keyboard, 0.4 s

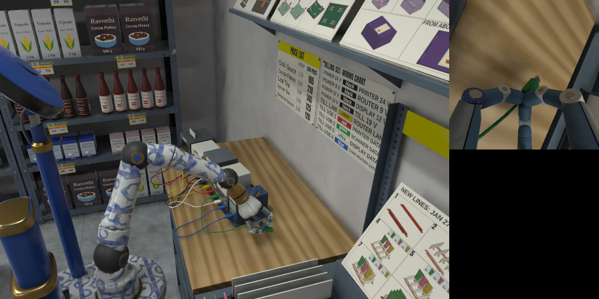R 136 883 1048, 54 84 -7, 30 -27 -92, 1, tips 0 -9 133, 5 3 131, -8 6 133. Base. Camera 1790, -1 46 89, 100 2 0

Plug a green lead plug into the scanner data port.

> r33 x1
